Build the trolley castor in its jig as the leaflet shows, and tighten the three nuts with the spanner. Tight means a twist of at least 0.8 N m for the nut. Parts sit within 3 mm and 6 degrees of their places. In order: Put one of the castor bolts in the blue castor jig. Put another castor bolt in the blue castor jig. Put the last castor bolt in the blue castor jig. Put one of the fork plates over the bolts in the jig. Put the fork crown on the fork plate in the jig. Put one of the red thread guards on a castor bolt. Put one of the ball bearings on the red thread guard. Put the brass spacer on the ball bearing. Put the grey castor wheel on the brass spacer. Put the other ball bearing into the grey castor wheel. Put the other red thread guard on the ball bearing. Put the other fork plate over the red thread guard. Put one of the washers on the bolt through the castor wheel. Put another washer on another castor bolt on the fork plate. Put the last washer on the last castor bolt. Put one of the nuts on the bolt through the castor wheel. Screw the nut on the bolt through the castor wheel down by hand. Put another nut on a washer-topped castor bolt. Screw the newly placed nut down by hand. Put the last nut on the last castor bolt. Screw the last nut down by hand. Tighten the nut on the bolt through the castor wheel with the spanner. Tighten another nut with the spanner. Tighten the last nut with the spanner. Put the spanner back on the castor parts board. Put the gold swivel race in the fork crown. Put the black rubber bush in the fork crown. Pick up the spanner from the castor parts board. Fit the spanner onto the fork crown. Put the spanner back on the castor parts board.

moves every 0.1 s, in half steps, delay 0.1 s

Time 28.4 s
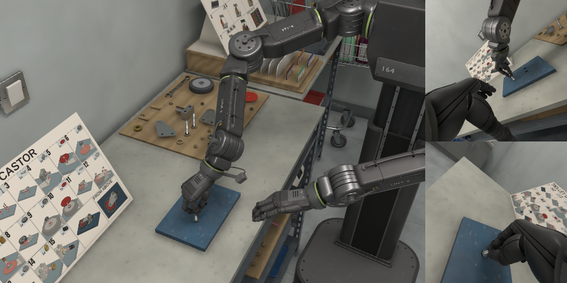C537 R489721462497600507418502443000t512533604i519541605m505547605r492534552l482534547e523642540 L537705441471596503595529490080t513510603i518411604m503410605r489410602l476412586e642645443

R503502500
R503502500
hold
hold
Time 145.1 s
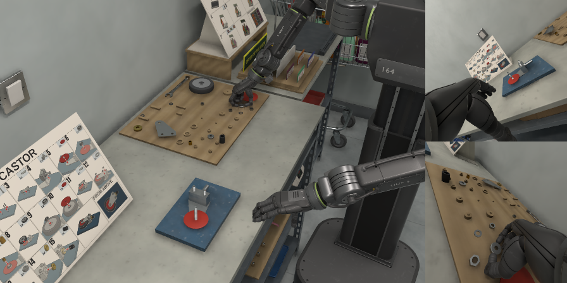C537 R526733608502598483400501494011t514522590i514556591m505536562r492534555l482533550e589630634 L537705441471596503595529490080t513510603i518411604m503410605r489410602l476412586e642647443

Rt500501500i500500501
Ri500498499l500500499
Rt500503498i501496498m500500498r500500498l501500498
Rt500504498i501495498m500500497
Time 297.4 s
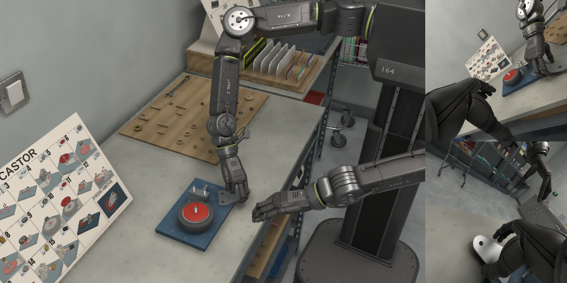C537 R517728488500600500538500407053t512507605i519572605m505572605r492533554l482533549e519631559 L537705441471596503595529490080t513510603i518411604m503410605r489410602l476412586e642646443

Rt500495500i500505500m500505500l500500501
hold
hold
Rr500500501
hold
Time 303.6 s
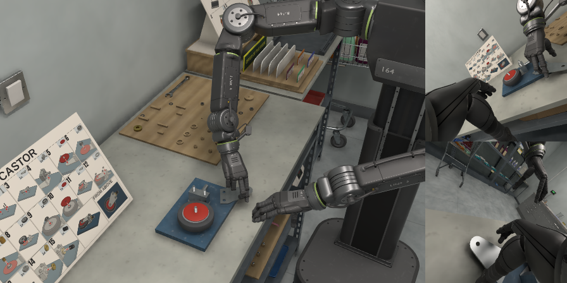C537 R518725489500600500535500406072t512489603i517589604m505559598r492534556l482533550e519631563 L537705441471596503595529490080t513510603i518411604m503410605r489410602l476412586e642646443

Rm501493481
hold
Rm501499496
Rt500502501i500497501m500500498
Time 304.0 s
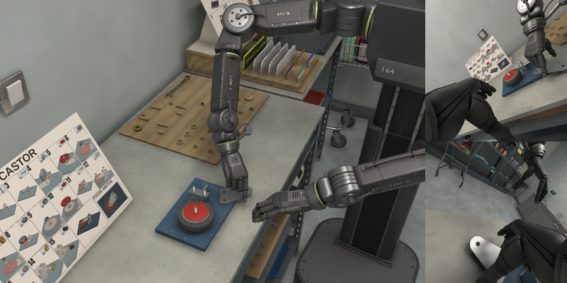C537 R518725489500600500535500406060t512489603i513587604m505537565r492534556l482533550e519631563 L537705441471596503595529490080t513510603i518411604m503410605r489410602l476412586e642646443

R504502502t500508501i500492499
R504508502t500510498i500488492
R503510500t500511494i500489488
R503510500i500497494
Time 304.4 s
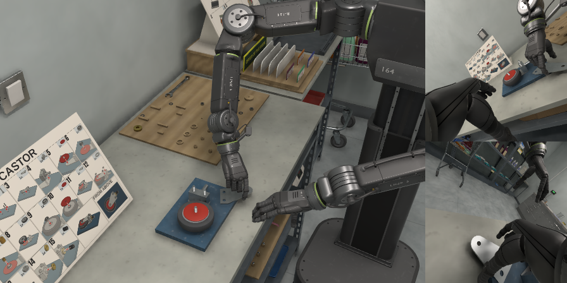C537 R518726489500600500535500406046t512497603i513575600m505537563r492534556l482533550e519631563 L537705441471596503595529490080t513510603i518411604m503410605r489410602l476412586e642646443

R503510500i500498495
R501510501
R501512501t500497489
R503514500t499498492
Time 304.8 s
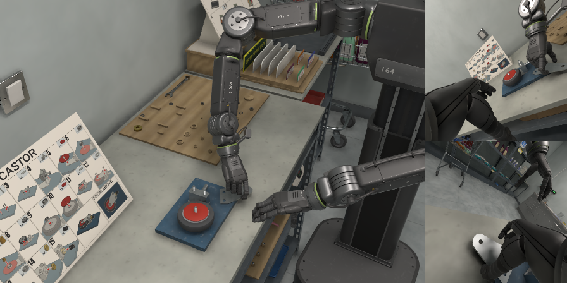C537 R518729489500600500535500406035t513506601i513571593m505537563r492534556l482533550e519633562 L537705441471596503595529490080t513510603i518411604m503410605r489410602l476412586e642646443

R503514500t500502494
R503512500t500503501i500496500m500500499r500500499
R503506500t500500499i500500501r500499500
R503502500t500501500i500498500
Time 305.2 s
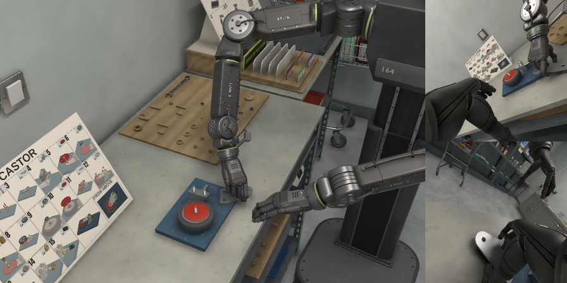C537 R517731489500600500535500406033t513507596i513569593m505537562r492534555l482533550e520635561 L537705441471596503595529490080t513510603i518411604m503410605r489410602l476412586e642646443

Rt500505499i501496499m500500498r500500498l500500499
Rt500508499i501492498m500500497l501500498
Rt500507499r500500497
Rt500496498i500502500m500500502r500500502l500500501
Rt500499500i501496499r500500502
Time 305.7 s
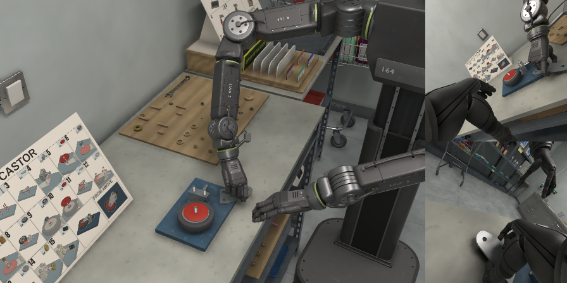C537 R517732489500600500535500406027t513511595i513565592m505537559r492534553l483533548e520635561 L537705441471596503595529490080t513510603i518411604m503410605r489410602l476412586e642646443

Rt500504500i501492497m500500499r500501499l500500499
Rt500509499i501489497r500500497
hold
Rt501509498m500500497r500500498l501500498
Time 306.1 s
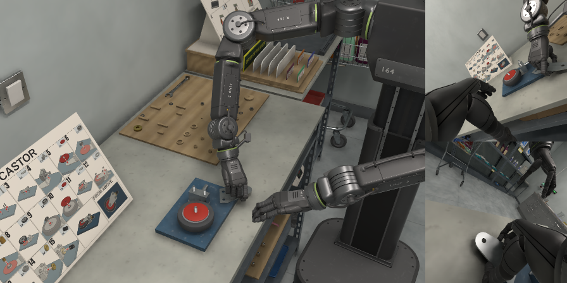C537 R517732489500600500535500406027t513509594i514562591m505537560r492534553l482533548e520635561 L537705441471596503595529490080t513510603i518411604m503410605r489410602l476412586e642646443

Rr500500498
Rm500500497r500500498l501500498
Rm500500497r500500498l500500498
hold
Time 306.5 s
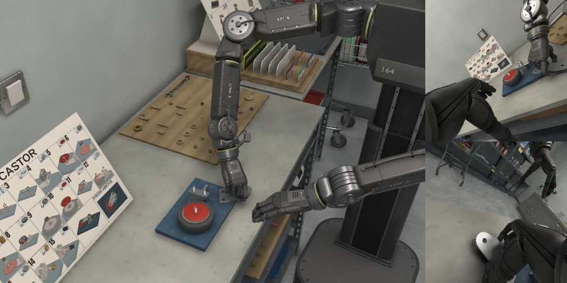C537 R517732489500600500535500406027t513510594i514562591m505537556r492534551l483533546e520635561 L537705441471596503595529490080t513510603i518411604m503410605r489410602l476412586e642646443

Ri501493498m500500498r500500498
Rt500504499i500497499m500500499r500500499
Rt500500501i500500501m500500501r500500501l500500501
Rt500499502i500501500
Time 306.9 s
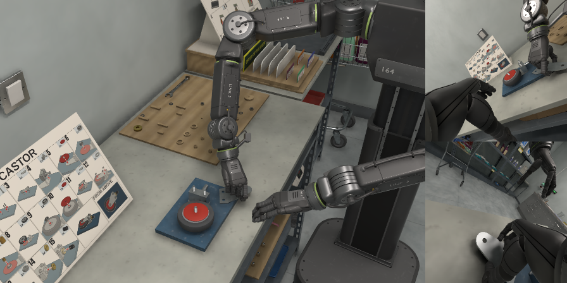C537 R517732489500600500535500406028t513509593i514562591m505537554r492533549l482533545e520635561 L537705441471596503595529490080t513510603i518411604m503410605r489410602l476412586e642646443

Rt500499503i500501500
Ri500502499
Rt499499503
Rt501499503i500502500
Rt500498501i499503500m500500502r500500501l501500501
Rt500499499i499506503m500500504r500500502l500500501
Rt499499496m500500505l500500501
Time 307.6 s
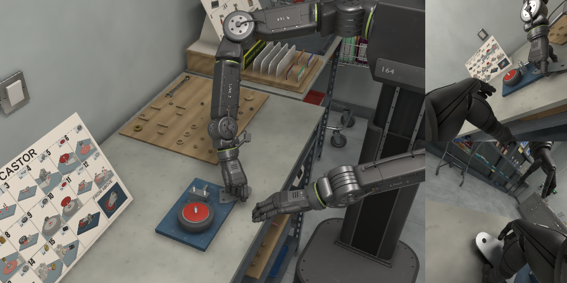C537 R517732489500600500535500406033t513506598i513567591m505537556r492533551l482533546e520635561 L537705441471596503595529490080t513510603i518411604m503410605r489410602l476412586e642646443

Rt500501496m500500504r500500502l500500501
Rt500501496i500501500m500500503l500500501
Rm500500502r500500502l500500501
Rl500500501
R501496501r500500502l500500501
R501494504501498501500l500500501
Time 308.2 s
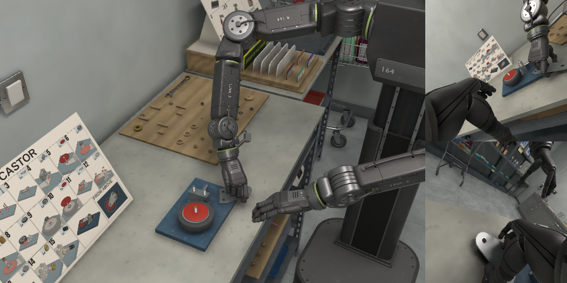C537 R517732489500600500535500406034t513507593i512571594m505537562r492533554l482533548e520635561 L537705441471596503595529490080t513510603i518411604m503410605r489410602l476412586e642646443

Rl500500501
Rl501500502
R501498501
hold
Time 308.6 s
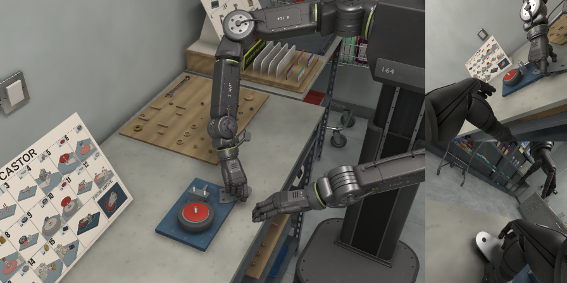C537 R517731489500600500536500407034t513507593i512571594m505537562r492533555l482533550e520635561 L537705441471596503595529490080t513510603i518411604m503410605r489410602l476412586e642646443

hold
hold
Rt500506498i500495498
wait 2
Ri500496499
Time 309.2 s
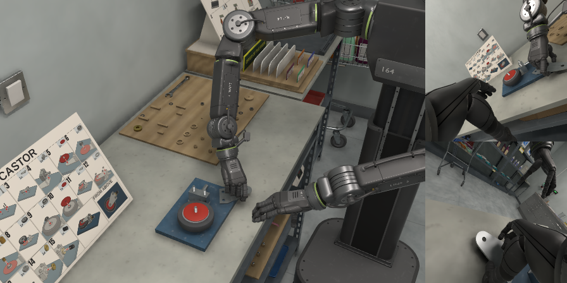C537 R517731490500600500536500407028t513511591i513568592m505537562r492533555l483533550e520635561 L537705441471596503595529490080t513510603i518411604m503410605r489410602l476412586e642646443

Rt500503499i500497499
Rt500506499i501494499m500500498r500501498l500500498
Rt500509498i501492498m500500497r500500497
Rl500500498
Rt500504499i500497499m500500497r500500498l500500498
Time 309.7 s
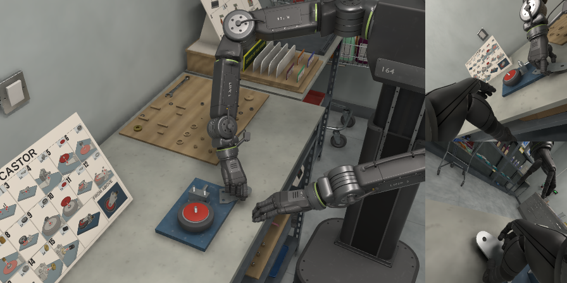C537 R517731490500600500536500407025t513514590i513565591m505537560r492534553l482533549e520635561 L537705441471596503595529490080t513510603i518411604m503410605r489410602l476412586e642646443

Rr500500498l500500498
Rm500500498r499501498
Rt500503500l500501499
hold
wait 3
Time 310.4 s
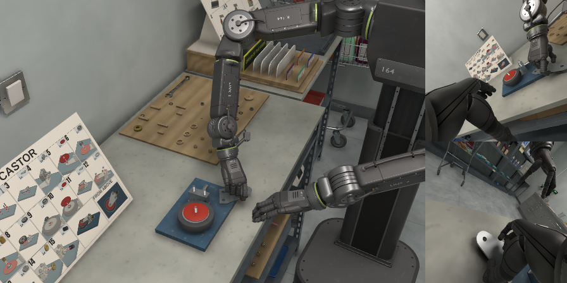C537 R517731489500600501536501407025t513514591i513566591m505537557r491534551l482534546e520635561 L537705441471596503595529490080t513510603i518411604m503410605r489410602l476412586e642646443

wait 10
R503496500
R503494500
R503490500
R504488502
R504484502
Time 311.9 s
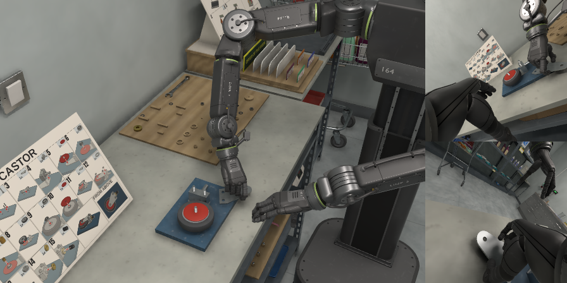C537 R517731489500600500536501407025t513514591i513566591m505537557r491534551l482534546e520635561 L537705441471596503595529490080t513510603i518411604m503410605r489410602l476412586e642646443

R504484502
hold
hold
R503496500
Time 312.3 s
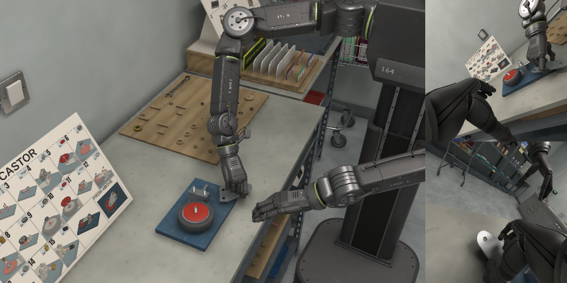C537 R517729490500600500536500407025t513514591i513566591m505537557r491534551l482534546e519633562 L537705441471596503595529490080t513510603i518411604m503410605r489410602l476412586e642646443

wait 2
R503492500497502500500
R501486501497506500500
R503480503493516498500
R503474503490526498500
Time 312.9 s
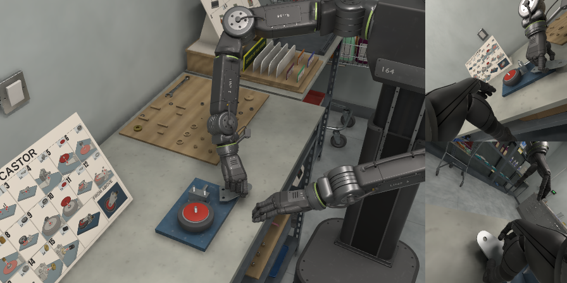C537 R517728489500600499535499406025t513514591i513566591m505537557r491534551l482534546e519633563 L537705441471596503595529490080t513510603i518411604m503410605r489410602l476412586e642646443

R500470500485534498500
R497468500485538498500
R496468498486540499500t501504499i500496499
R496468496489540499500
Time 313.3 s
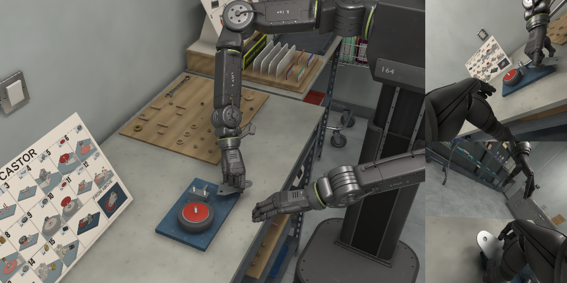C537 R516723489501600492517492402025t513514591i513566591m505537557r491534551l482534546e520630568 L537705441471596503595529490080t513510603i518411604m503410605r489410602l476412586e642646443

R496468493490540501500e497466497
R495468494493540501500e499476501
R493472495497540503500e500486503
R490474495499540501500e499490501
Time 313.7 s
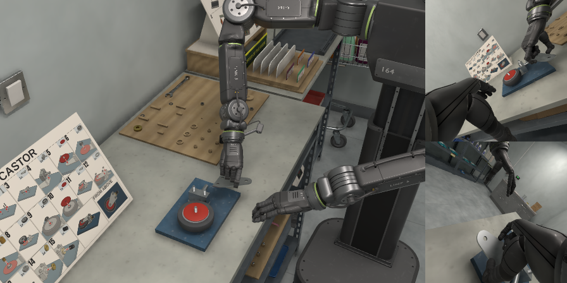C537 R515718488498599485492485401025t514514591i513566591m505537557r491534551l482534546e519624569 L537705441471596503595529490080t513510603i518411604m503410605r489410602l476412586e642646443

R489478494503540500500e498494494
R488480489504540499500
R485482486507540499500
R483484483509540498500e495496470
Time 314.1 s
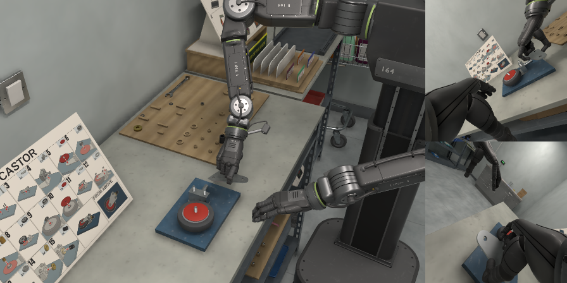C537 R513714487495599487468486406025t514514591i513566591m505537557r491534551l482534546e519623569 L537705441471596503595529490080t513510603i518411604m503410605r489410602l476412586e642646443

R480488483510540496500e496498466
R478490482512540495500e495502464
R477492480512540492500e497502457
R477494480512542492500e497502454
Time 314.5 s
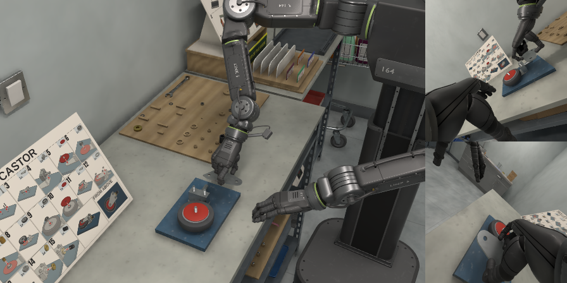C537 R509712484495600494446492416025t514514591i513566591m505537557r491534551l482534546e519622564 L537705441471596503595529490080t513510603i518411604m503410605r489410602l476412586e642646443

R479494479509542492500e496508456
R479496479506540495500e502514460
R478496482504540496500e502520466
R478498482503540500500e502524469
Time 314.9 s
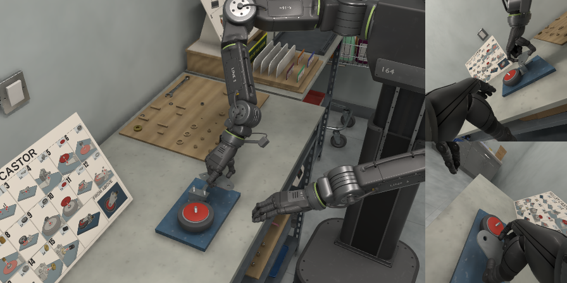C537 R504712480499600501426500433025t514514591i513566591m505537557r491534551l482534546e519623557 L537705441471596503595529490080t513510603i518411604m503410605r489410602l476412586e642646443

R477496483501540501500
R478498484501540501500
R478498484500542500500
R480498483500542500500
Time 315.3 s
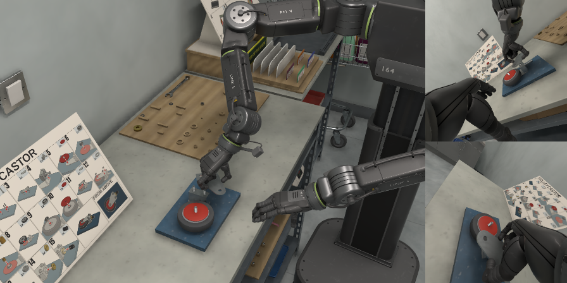C537 R500712477501600502412502453025t514514591i513566591m505537557r491534551l482534546e519626551 L537705441471596503595529490080t513510603i518411604m503410605r489410602l476412586e642646443

R480498483501540501500
R478500484501540501500
R478502484501540501500
R478504487500540500500
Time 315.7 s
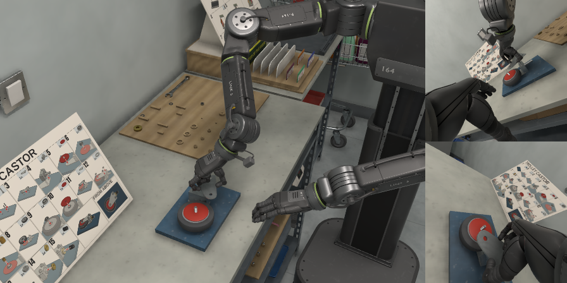C537 R496712474501600503403502476025t514514591i513566591m505537557r491534551l482534546e520628544 L537705441471596503595529490080t513510603i518411604m503410605r489410602l476412586e642646443

R480504486500540500500e513512446
R481506485501538501500
R482506486501530501500
R488506489501518501500
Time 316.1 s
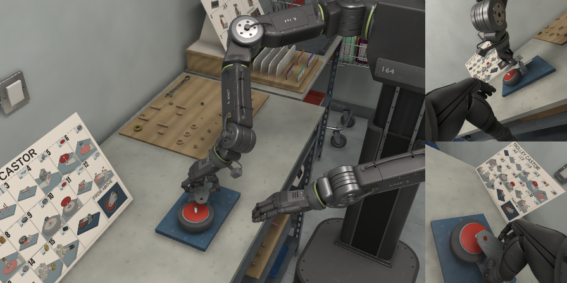C537 R491714471503600503400503501025t514514591i513566591m505537557r491534551l482534546e522630535 L537705441471596503595529490080t513510603i518411604m503410605r489410602l476412586e642646443

R493502495
R499500499499502501500
R501498501
hold
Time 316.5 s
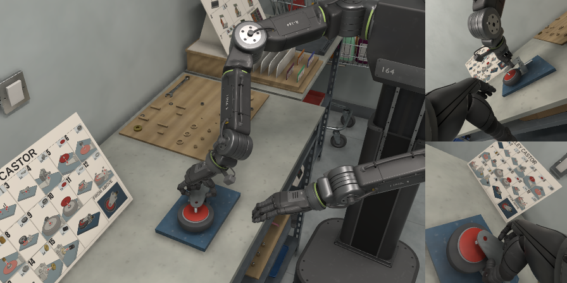C537 R489715470503600503400502509025t514514591i513566591m505537557r491534551l482534546e523632532 L537705441471596503595529490080t513510603i518411604m503410605r489410602l476412586e642646443

hold
hold
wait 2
R501502499504500502500
R500508497507498499500
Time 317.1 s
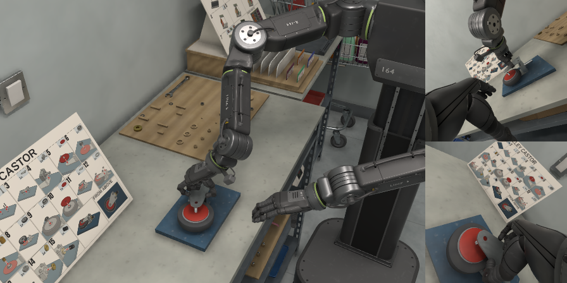C537 R489715470502600502400502509025t514514591i513566591m505537557r491534551l482534546e523632532 L537705441471596503595529490080t513510603i518411604m503410605r489410602l476412586e642646443

R500508497
hold
hold
hold
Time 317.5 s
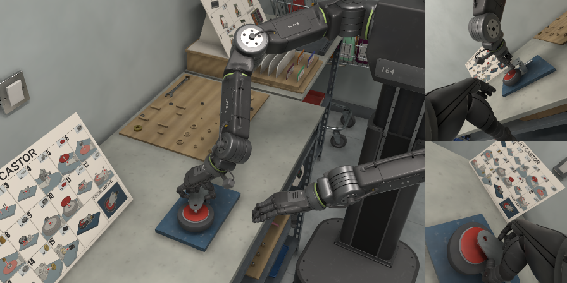C537 R489716469503600505400502508025t514514591i513566591m505537557r491534551l482534546e524633530 L537705441471596503595529490080t513510603i518411604m503410605r489410602l476412586e642646443

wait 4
R503498503
hold
hold
R501502501t499504499i501496499
R503506500
R503508500
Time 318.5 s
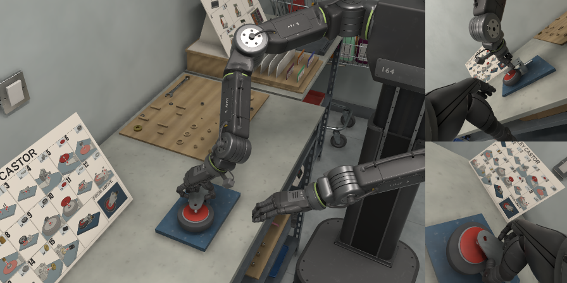C537 R489717470503600505400502508025t514514591i513566591m505537557r491534551l482534546e524633530 L537705441471596503595529490080t513510603i518411604m503410605r489410602l476412586e642646443

R504508502
R504506502
R504506502
hold
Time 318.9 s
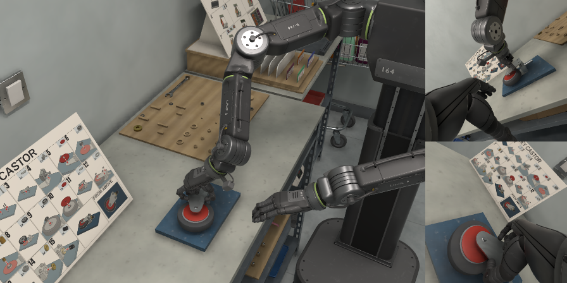C537 R489719469503600505400502508025t513514591i514566591m505537557r491534551l482534546e525634529 L537705441471596503595529490080t513510603i518411604m503410605r489410602l476412586e642646443

hold
hold
R504504502t500505499i500494499
R506510500t500506499i500493499m500500499r500501499l500500499
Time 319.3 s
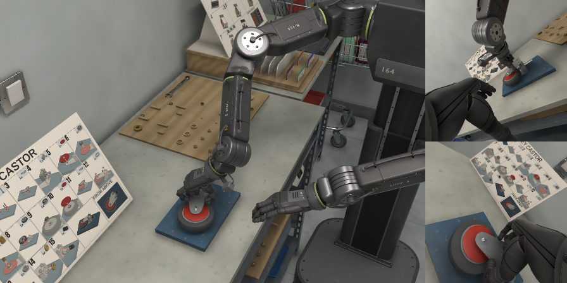C537 R489719469503600505400502508025t513514591i514566591m505537557r491534551l482534546e525635529 L537705441471596503595529490080t513510603i518411604m503410605r489410602l476412586e642646443

R506512500501500501500
R504510502t501505499i501495499m500501498r500501499l500500499
R503506503t500504499m500501500
hold
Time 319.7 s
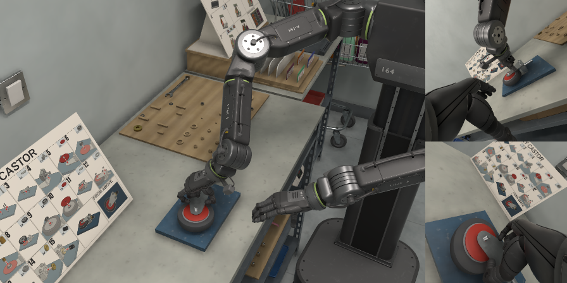C537 R489721469503600506400502508025t513514591i513566592m505537556r491535550l482534545e525636528 L537705441471596503595529490080t513510603i518411604m503410605r489410602l476412586e642646443

hold
Rt500503499i500497499r500500501l501500501
Rt500501500i500499500l500500501
Rt500499500i500501500r500500499l499500500
Rt499498500i500501500r500500499l500500499
Rt498498500i500502500
Rt499497501i500502500
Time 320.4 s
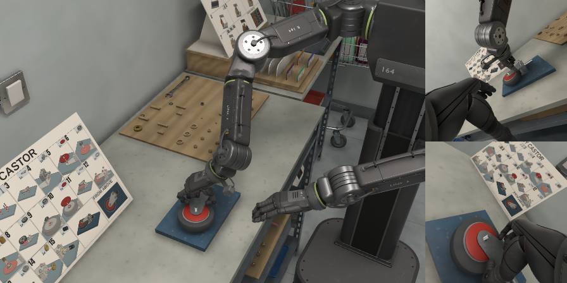C537 R489722470502600506400502508027t513512591i513567591m505538556r491535549l481534545e526636528 L537705441471596503595529490080t513510603i518411604m503410605r489410602l476412586e642646443

Rt501495503i500505503m500500501r500500501l500500501
Rt501496502m500499503r500499503
Rm500499504r500499504
Ri499500500m500499504r500499504l501499503
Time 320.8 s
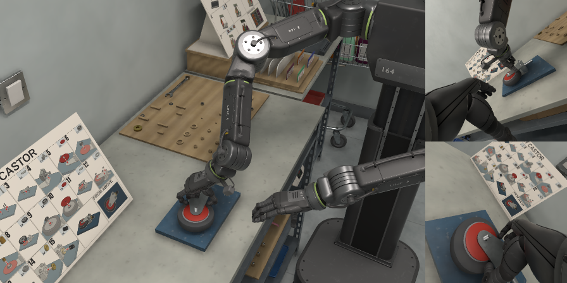C537 R489722470502600506400502508034t513507593i513572594m505537558r492535551l481534546e526636528 L537705441471596503595529490080t513510603i518411604m503410605r489410602l476412586e642646443

R503498500m500500503l501499503
Rm500500502r500500502l501499503
hold
hold
R503480500
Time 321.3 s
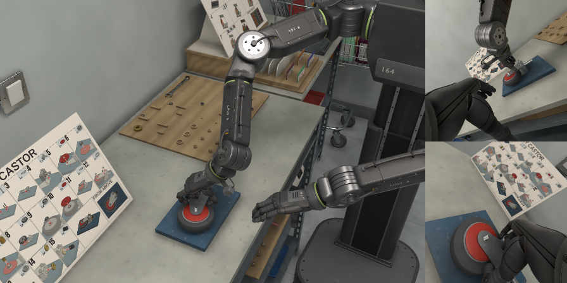C537 R489722469502600506400502508034t513507593i512572594m505536562r492534555l482533549e526637528 L537705441471596503595529490080t513510603i518411604m503410605r489410602l476412586e642646443

R501460504t500502499i501497498l500500501
R496444520500498500500t500509498i501492498e484466527
R486444542500494500500t501512498i502489499e478460551
R471460576497488500500i501493499e472468580
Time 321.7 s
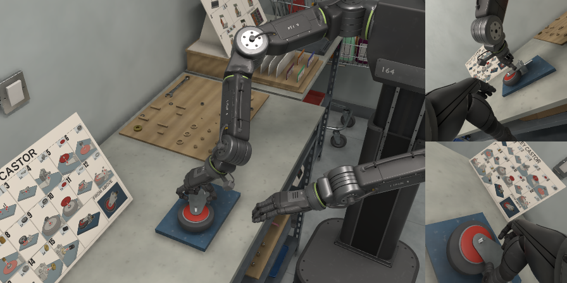C537 R488717470502600506400502508029t513510592i513568592m505536562r492534555l482532550e524633531 L537705441471596503595529490080t513510603i518411604m503410605r489410602l476412586e642646443

R456480608497484500500t501503499i501495499e474478606
R449496630497482500500i500497500e480486622
R448504637497482500500t500499500e491490628
R447506640496482501500t500501500e499502626
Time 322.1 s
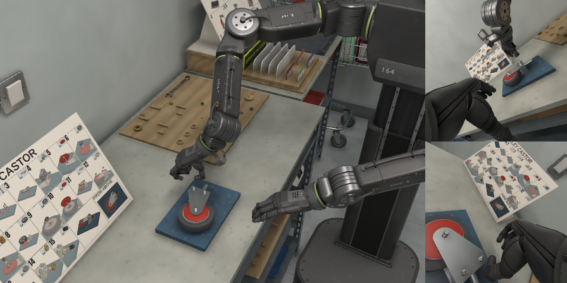C537 R481712486501600504400502499017t514518590i514559591m505536562r492534555l482532550e519628549 L537705441471596503595529489080t513510603i518411604m503410605r489410602l476412586e642646443

R447504640496482501500i500498499e509504625
R447504640497482503500t500505499i501495498m500500499r500500498l501501498
R449506641497482503500t500501500i500499500m500500501r500499500l501500500
R450508643496482501500t500501500i500502501m500500501r500500501
